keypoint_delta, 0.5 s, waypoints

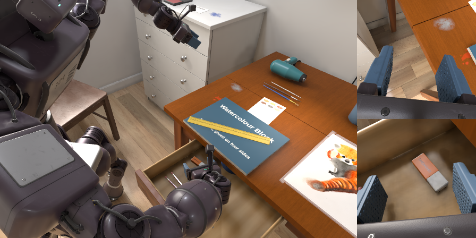R 70 714 512, -27 47 84, 95 0 31, 84. L 74 454 994, 79 60 7, 9 -1 -100, 56. Camera 752, 0 68 73, 100 0 0

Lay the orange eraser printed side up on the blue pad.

R498514527498501498497501500 L500500500
